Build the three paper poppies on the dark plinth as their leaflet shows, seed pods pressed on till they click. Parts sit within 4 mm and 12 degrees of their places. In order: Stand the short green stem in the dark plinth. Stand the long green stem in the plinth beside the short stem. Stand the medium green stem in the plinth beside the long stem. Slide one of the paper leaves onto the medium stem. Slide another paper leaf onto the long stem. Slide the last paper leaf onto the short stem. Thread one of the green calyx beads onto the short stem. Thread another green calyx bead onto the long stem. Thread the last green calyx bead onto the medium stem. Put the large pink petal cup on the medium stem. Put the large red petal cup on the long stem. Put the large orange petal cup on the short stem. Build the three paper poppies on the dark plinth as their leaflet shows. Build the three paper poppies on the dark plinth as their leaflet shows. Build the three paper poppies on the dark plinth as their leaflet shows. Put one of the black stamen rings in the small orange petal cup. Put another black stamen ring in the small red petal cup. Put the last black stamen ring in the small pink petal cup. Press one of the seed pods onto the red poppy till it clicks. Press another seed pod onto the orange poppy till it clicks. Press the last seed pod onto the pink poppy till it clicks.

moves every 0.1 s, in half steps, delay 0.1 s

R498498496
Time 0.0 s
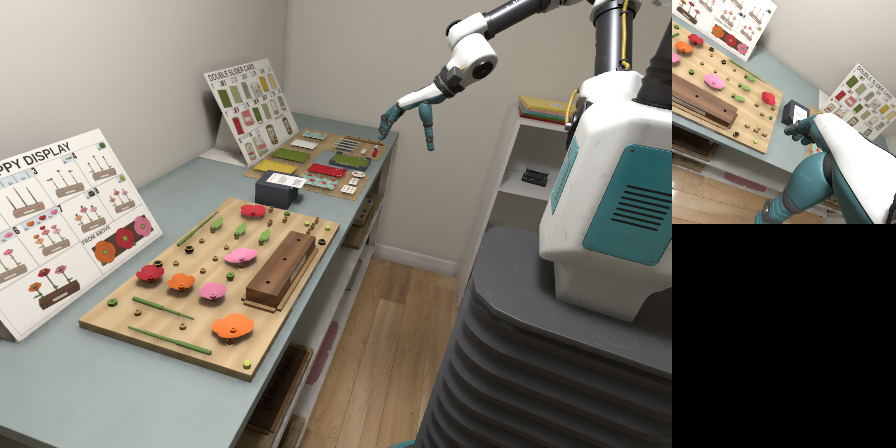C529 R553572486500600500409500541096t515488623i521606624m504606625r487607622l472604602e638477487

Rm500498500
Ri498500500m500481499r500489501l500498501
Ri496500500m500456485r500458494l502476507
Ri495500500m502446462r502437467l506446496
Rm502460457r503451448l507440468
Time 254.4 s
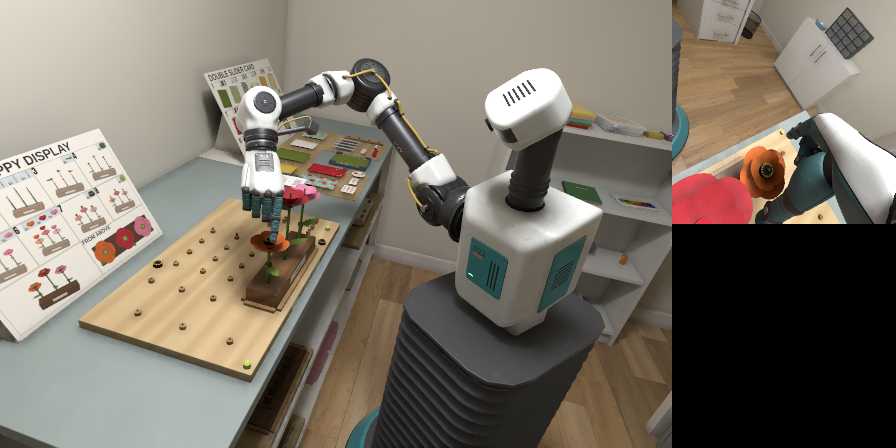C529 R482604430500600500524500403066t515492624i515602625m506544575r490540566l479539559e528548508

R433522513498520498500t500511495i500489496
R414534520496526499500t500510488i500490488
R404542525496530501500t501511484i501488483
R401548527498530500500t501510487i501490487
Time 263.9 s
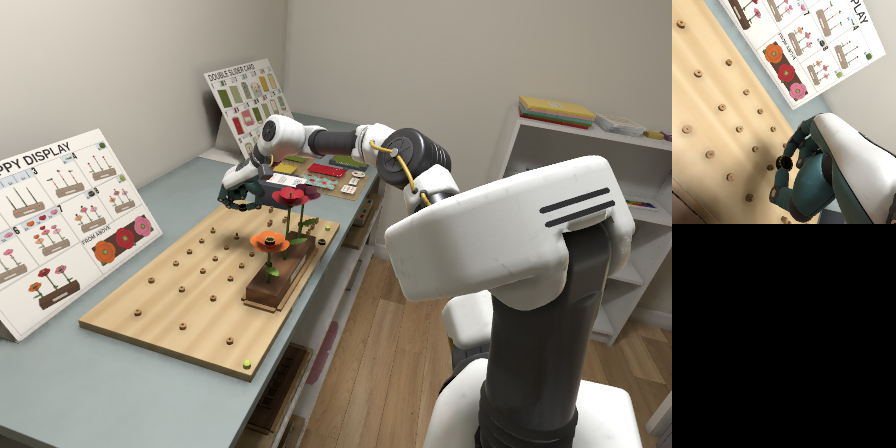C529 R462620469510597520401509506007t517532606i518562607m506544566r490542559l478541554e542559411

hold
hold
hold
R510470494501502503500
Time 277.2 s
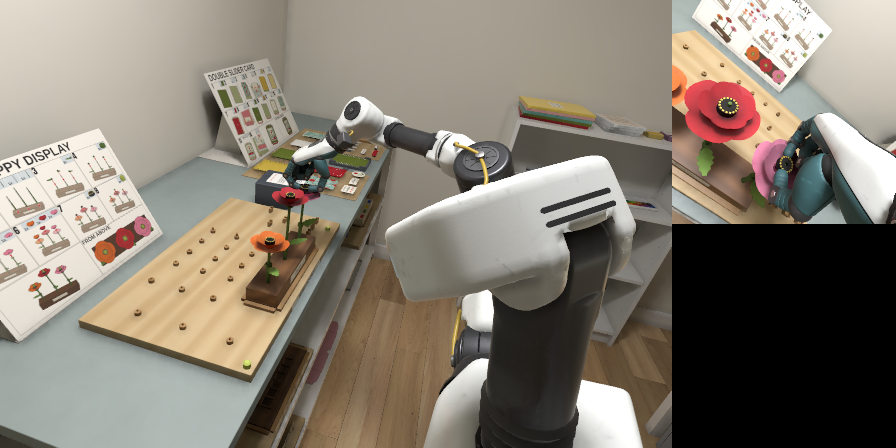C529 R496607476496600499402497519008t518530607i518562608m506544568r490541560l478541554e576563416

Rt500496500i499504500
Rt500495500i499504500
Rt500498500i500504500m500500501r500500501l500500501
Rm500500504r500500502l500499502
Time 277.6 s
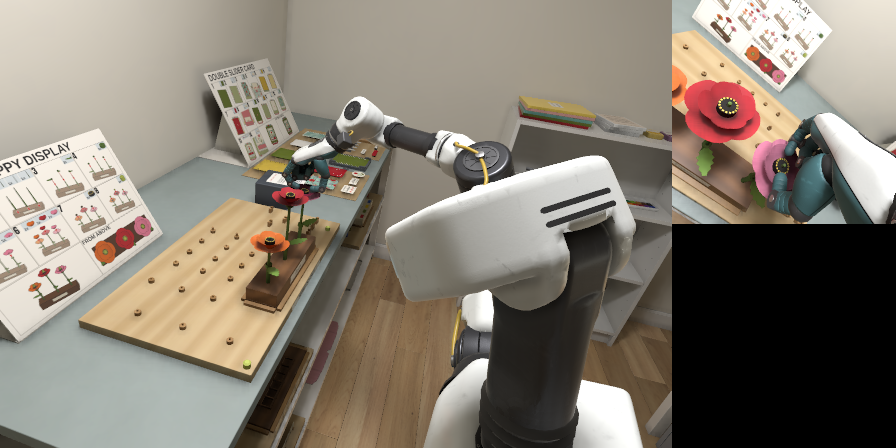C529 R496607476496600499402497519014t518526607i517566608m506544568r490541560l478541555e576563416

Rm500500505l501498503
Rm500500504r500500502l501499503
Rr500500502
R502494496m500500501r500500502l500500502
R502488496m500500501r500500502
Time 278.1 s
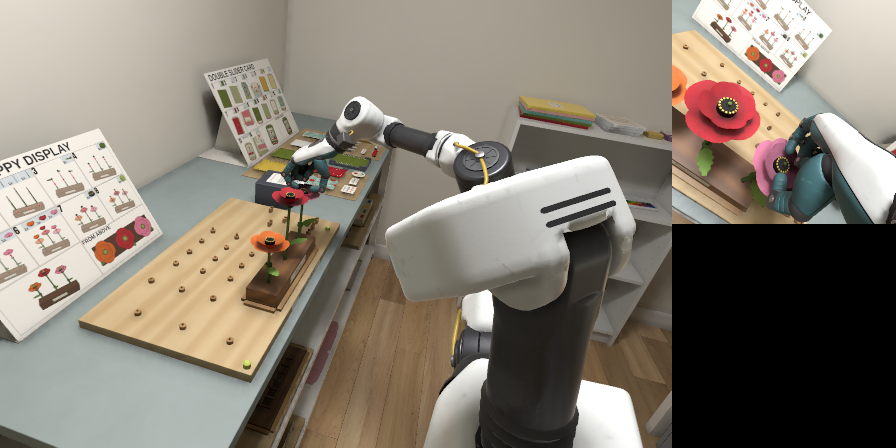C529 R496607476496600499402497519015t518526607i517568608m506544573r490541563l479539558e576563416

R504468497
R504438497r500499501
R503434495
R501462494
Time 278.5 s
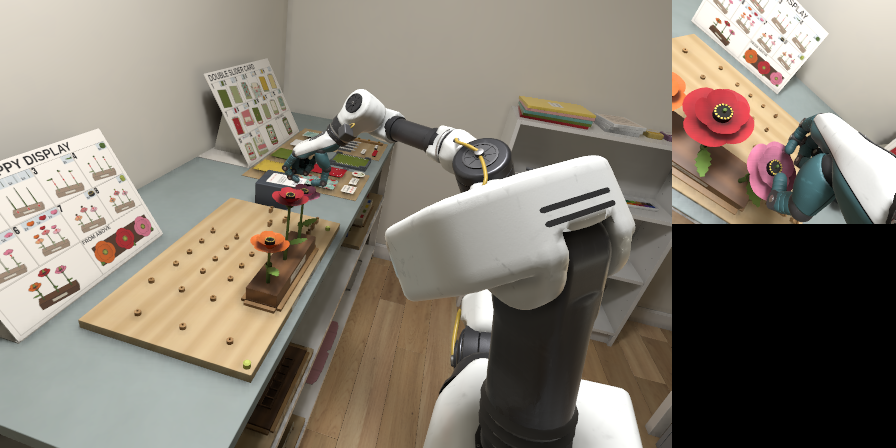C529 R497601476496600499402496519015t518526607i517568608m506544574r490541565l479539559e575561415

hold
hold
hold
hold
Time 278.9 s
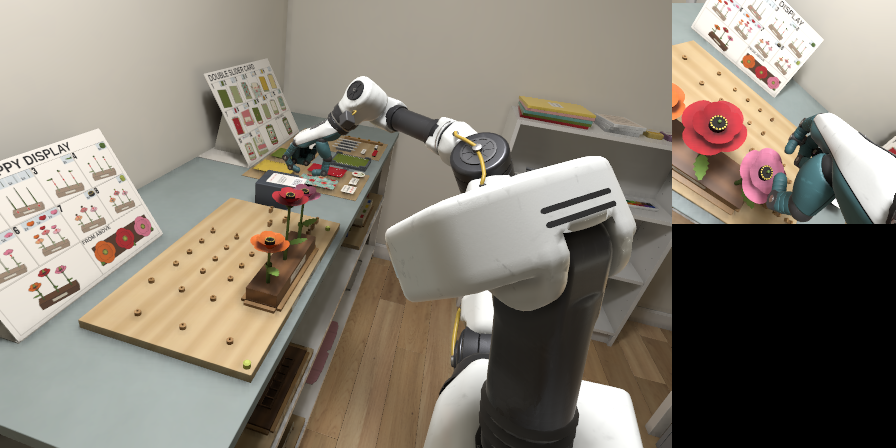C529 R497596476496600499402497519015t518526607i517568608m506544574r490540566l479539559e573559415

R503494495
Rt500497504i499503505m500500504
Rt500488513i500515514m499505522
Rt499475517i503528516m498527543
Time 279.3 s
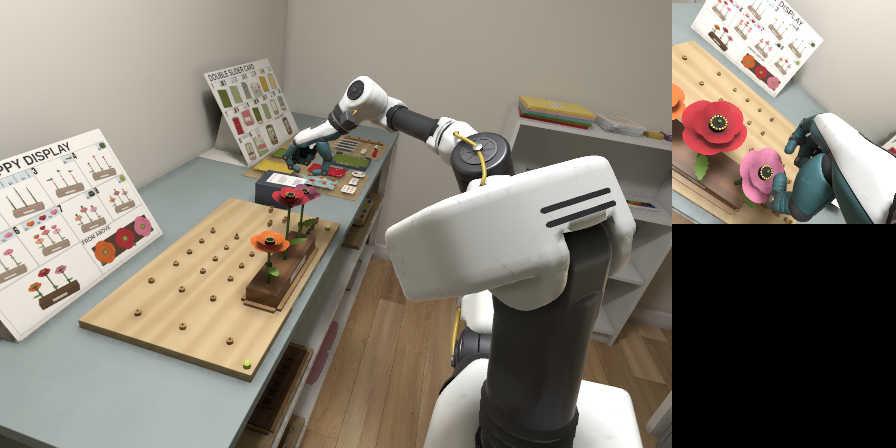C529 R497596476496600499402497519016t518526607i517569610m506543575r490540566l479539559e574559415

Rt500470512i506530509m498552544
Rt499475503i506520501m499555525
Rt498486499i504508499m503533506
Rm502516500
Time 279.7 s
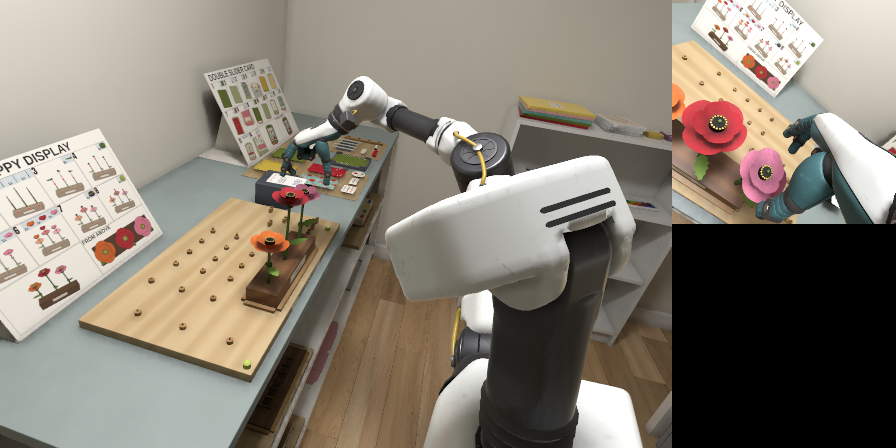C529 R497596476496600499402497519088t517494624i522603625m504591626r490540566l479539559e573559415

hold
hold
R513492519502510501500t500511501i500489501m500488500
R525494545504522502500t500516501i500488501m500488500
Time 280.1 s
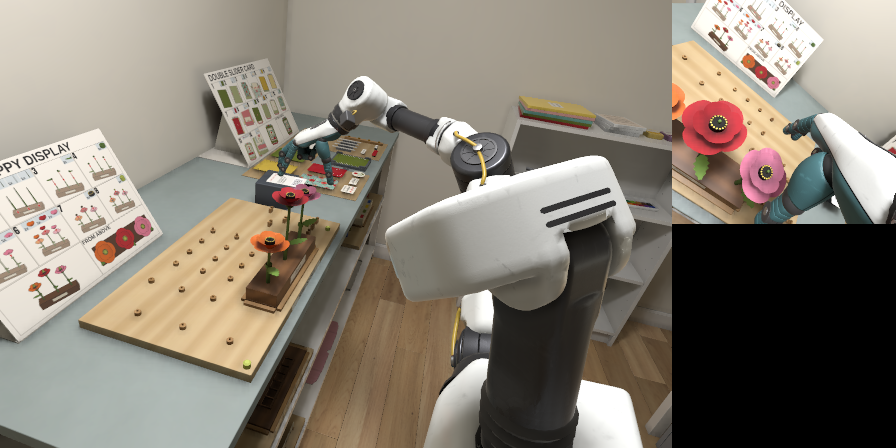C529 R497596476496600499402497519096t515488623i524606624m506606626r490540566l479539559e573559415

R538516569504532502500t500514501i500488500m500489500
R544546579502536501500t500512500i500489500m500489500
R545576577498538499500t500513500i500489500m500488500
R540594565499536497500t500513500i500489500m500488500
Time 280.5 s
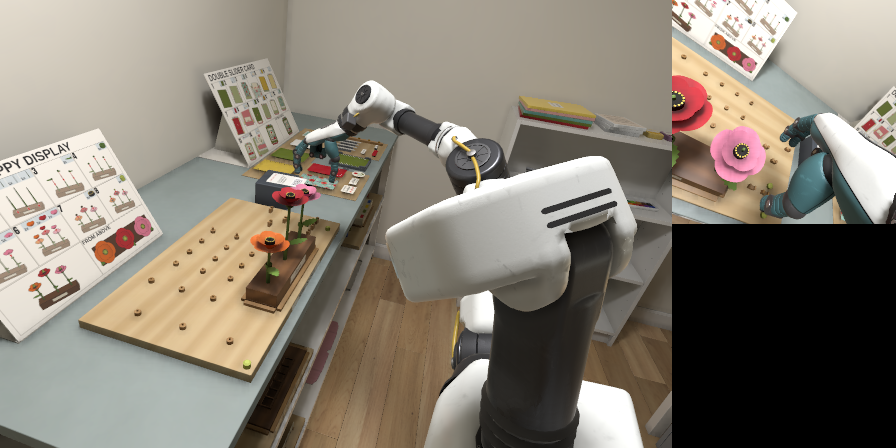C529 R503600489496600502408495538070t515505625i524589626m506591626r490540566l479539559e573564417

R536604555500534496500t500511500i500489500m500488500
R535608548500532496500t500509500i500488500m500488500
R532604540499530497500t500509500i500488500m500487500
R525596532499528497500t500509500i500494500m500494500
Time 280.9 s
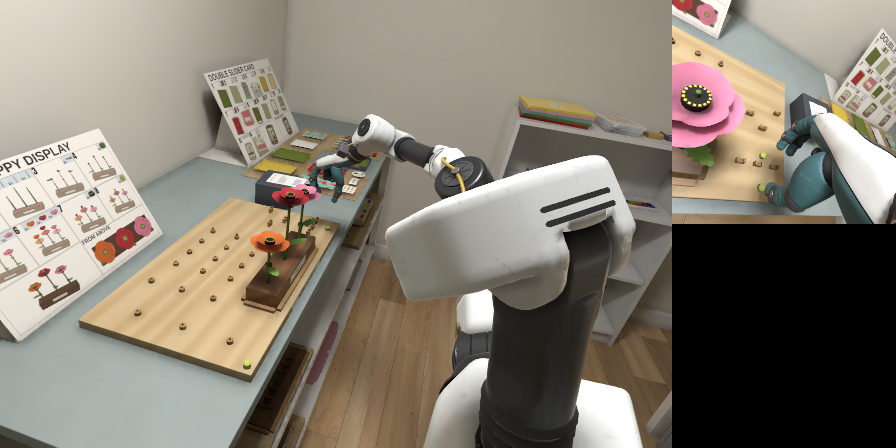C529 R511622503498600500420498560040t515520625i524574626m506575626r490540566l479539559e572573420

R516578517499520497500t500503500i500494500m500494500
R509554504501512498500t500501500i500499500m500499500
R504526497t500505499i500495499m500495499
Rt500501500i500499500m500499500
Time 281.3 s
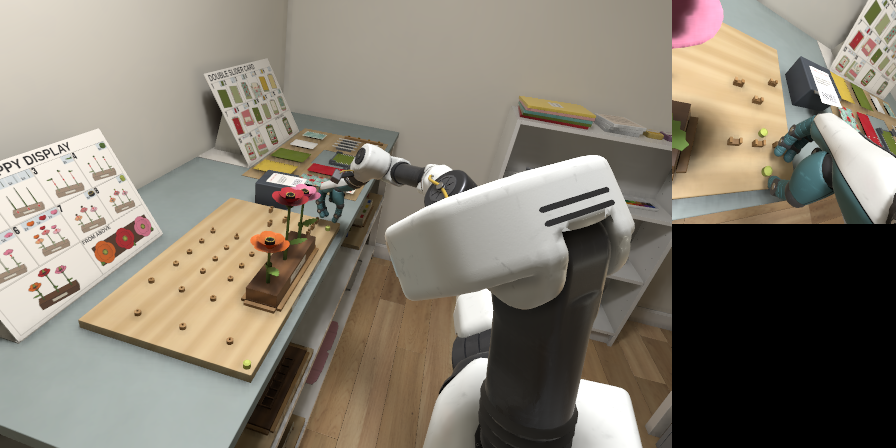C529 R515640508500600499430500571025t515526625i524566626m506567626r490540566l479539559e570580422

R501496494t500506498i500496499m500496498l500500499
Rt500499500i500501500m501500500l501500500
R503496495500502500500t500499500i500501500m500501500
Rl500500501
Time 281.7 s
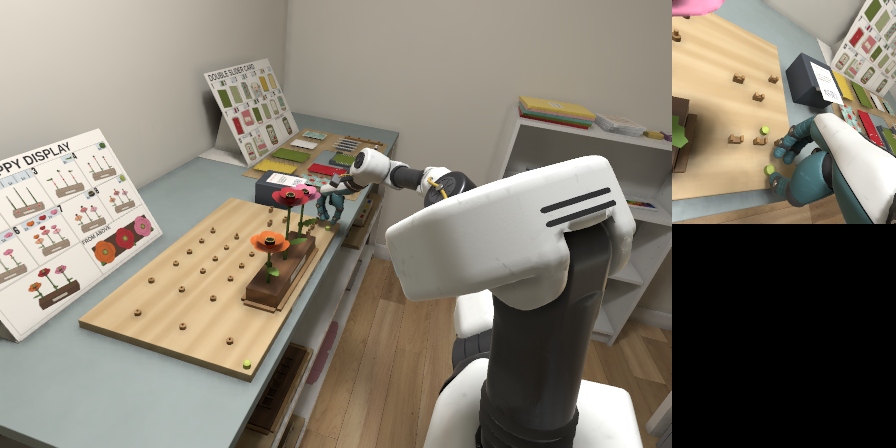C529 R515641508500600500430500572019t515530624i524564625m506564625r490540566l479539559e570580422

R501504494
R501520494
R501528494
R501524494
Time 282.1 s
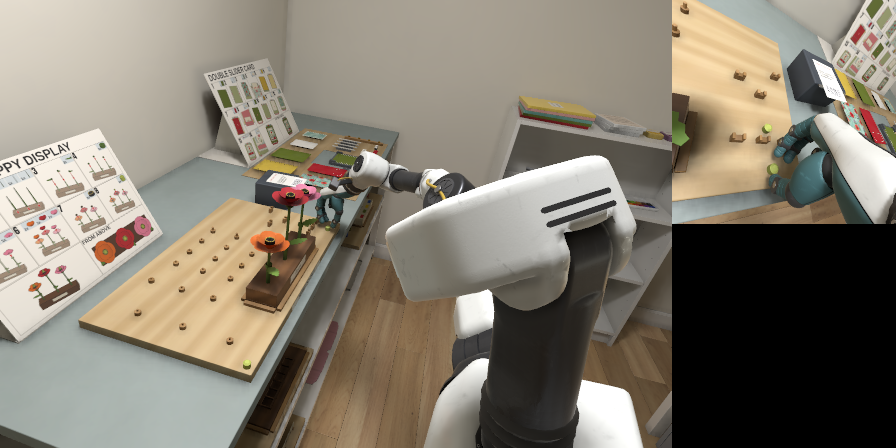C529 R514644508500600500431500572021t515529624i524565625m506565625r490540566l478539560e569581422

R501512494
hold
hold
Rt500504500i500496500m500496500
hold
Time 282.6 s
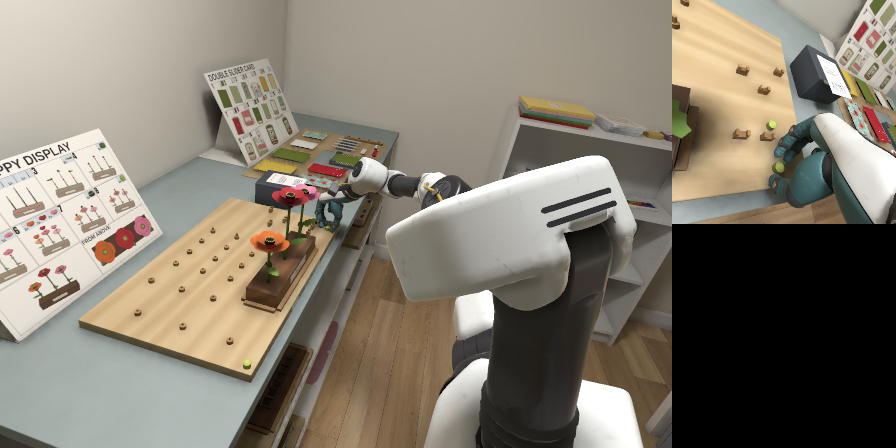C529 R514647508500600500431500572021t515529624i524565625m506565625r490540566l478539560e569582423

Rt500504500i500495500m500495500
Rt500503500i500495500m500495500
Rt500503500i500495500m500495500
Rt500503500
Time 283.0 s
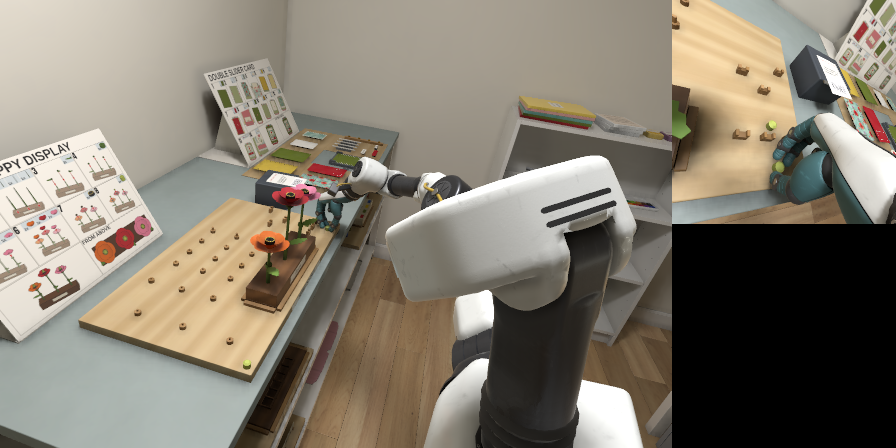C529 R514647508500600500431500572012t515533624i524560626m506560625r490540566l478539560e569582423

Rt500504500
R503498493t500504499i499497499m500498499l500500499
Rt500509497i499495498m500496498r500500498l501500497
Rt501512496i499493498m500494497r500500497
Rt501512496i499494498r500500497l501501497
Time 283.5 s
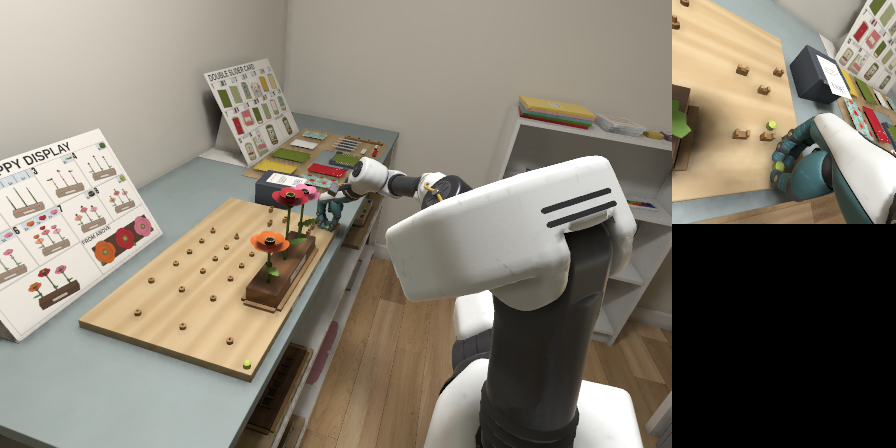C529 R514647508500600500431500572007t515535624i524557625m506557625r490540565l479539559e569582423

Rt501513496i498493498m500493497r500500497l501500497
Rr500500497l501500498
Rr500500497l500500498
hold
